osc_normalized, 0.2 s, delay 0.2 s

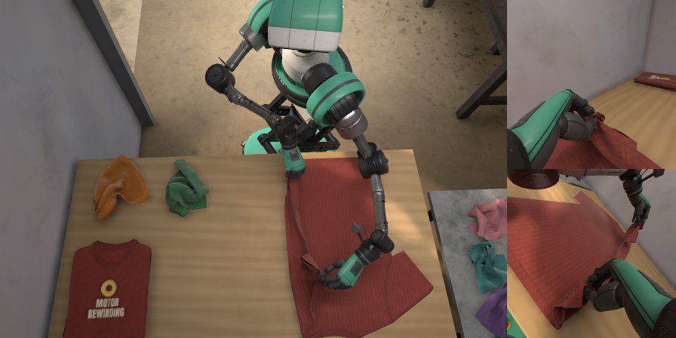R 208 258 863, 1 -1 -100, 12 99 -1, 0, tips 17 45 122, 22 59 126, 5 58 125, -12 52 122, -28 53 109. L 359 643 939, 58 -32 -75, -74 -58 -33, 0, tips 17 -47 121, 21 -60 126, 4 -55 124, -12 -52 122, -28 -54 109. Base. Camera 637 665 2176, -20 -35 -92, -87 50 0

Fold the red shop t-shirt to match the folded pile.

[-0.046, 0.028, -0.050, 0.008, -0.009, 0.000, 1.00, 0.000, 0.000, 0.000, 0.000, 0.000, 0.000, 0.000, 0.000, 0.000, 0.000, 0.000, 0.000, 0.000, 0.000, 0.000, -0.117, 0.058, -0.120, -0.056, -0.087, -0.002, 1.00, 0.000, 0.000, 0.000, 0.000, 0.000, 0.000, 0.000, 0.000, 0.000, 0.000, 0.000, 0.000, 0.000, 0.000, 0.000, 0.000, 0.000, 0.000]
